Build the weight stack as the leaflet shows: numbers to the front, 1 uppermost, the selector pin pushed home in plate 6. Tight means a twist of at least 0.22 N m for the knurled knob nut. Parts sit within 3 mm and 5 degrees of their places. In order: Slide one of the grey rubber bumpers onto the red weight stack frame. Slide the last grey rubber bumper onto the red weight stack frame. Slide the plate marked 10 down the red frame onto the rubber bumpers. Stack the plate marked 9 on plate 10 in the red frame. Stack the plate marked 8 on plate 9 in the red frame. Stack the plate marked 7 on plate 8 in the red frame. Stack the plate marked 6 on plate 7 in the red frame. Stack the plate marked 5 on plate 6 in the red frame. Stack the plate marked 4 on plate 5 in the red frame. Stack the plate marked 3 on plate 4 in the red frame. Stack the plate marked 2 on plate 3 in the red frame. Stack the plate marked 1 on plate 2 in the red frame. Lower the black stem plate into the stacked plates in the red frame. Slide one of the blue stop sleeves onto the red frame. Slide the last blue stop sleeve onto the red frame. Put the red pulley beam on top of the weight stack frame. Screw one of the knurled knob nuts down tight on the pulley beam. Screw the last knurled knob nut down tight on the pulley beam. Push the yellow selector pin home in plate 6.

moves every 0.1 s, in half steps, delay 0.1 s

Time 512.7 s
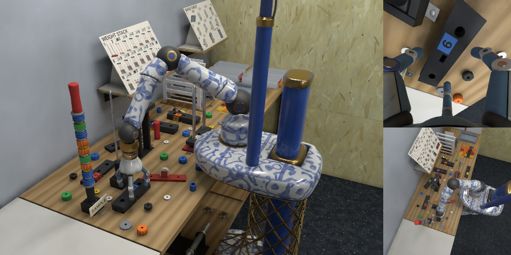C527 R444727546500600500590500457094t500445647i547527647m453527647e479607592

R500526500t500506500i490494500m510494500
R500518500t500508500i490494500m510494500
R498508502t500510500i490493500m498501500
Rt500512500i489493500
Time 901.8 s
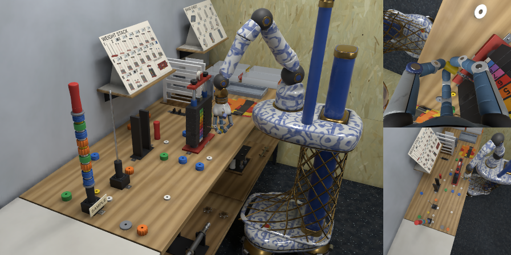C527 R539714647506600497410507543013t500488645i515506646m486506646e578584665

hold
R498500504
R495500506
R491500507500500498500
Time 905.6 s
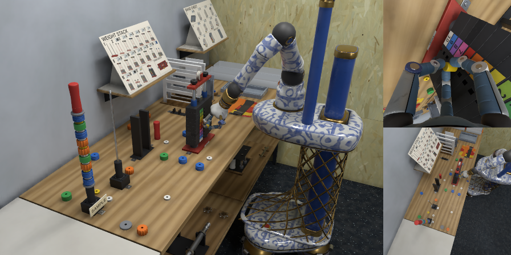C527 R522713656453586522423448537011t500489644i513506645m486505645e596592630

Rt500516491i473489482
Rt500509495i484493491m517494491
Rt500501500i498499500m502499500
Rt500499500i501500500m499500500
Rt500499500i501501500m499501500
Rt500498500i501502500m499502500
Rt500498500i502502500m499502500
Rt500492501i506505500m495505500
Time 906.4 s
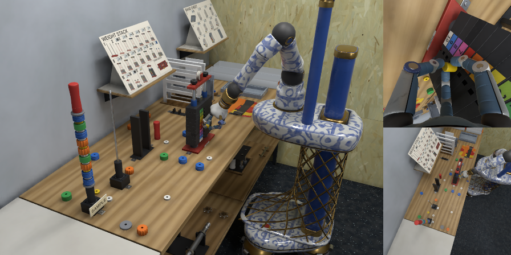C527 R522713656453586522423448537017t500485644i516507645m483506646e596592630

Rt500490502i506505501m494507501
Rt500489502i504504501m496505501
Rt500496501
Ri501502501m498503501
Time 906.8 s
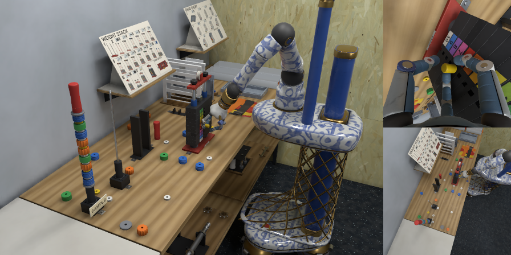C527 R521713657453586522423448537032t500474646i521511646m479510646e595592630

Ri501502501m498503501
R502500500i502503501
Rm498504501
R502500500
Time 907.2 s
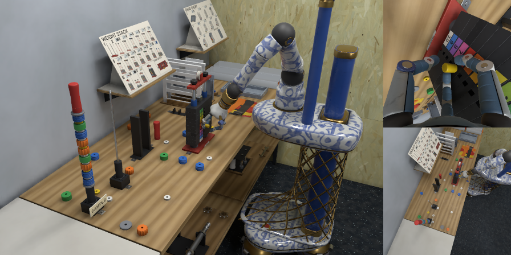C527 R522713657453586522423448537034t500475646i521512646m479512646e595592630

R502500498m498503501
R506496497
R513492495i500499500
R521484492m500499500
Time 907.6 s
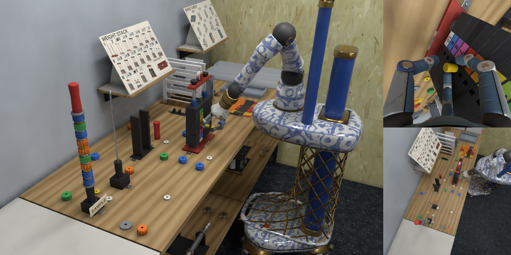C527 R523713656453586522423448537036t500475646i522514647m477514647e596592629

R530476487m501498500e535478510
R536462484i499500500e545464525
R540442482e557450545
R542426481e565442568
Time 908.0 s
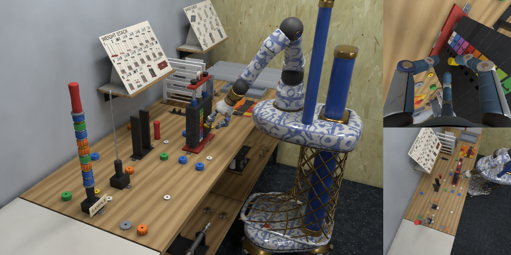C527 R529706653453586522423448537035t500475646i522513647m478513647e604587632

R540416482e562440590
R534420486e548450594
R523436491e531464582
R515458494
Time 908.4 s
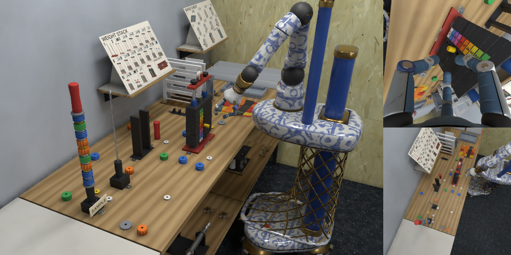C527 R537689649453586522423448537035t500475646i522513647m478513647e616575649

R506480497
hold
hold
hold
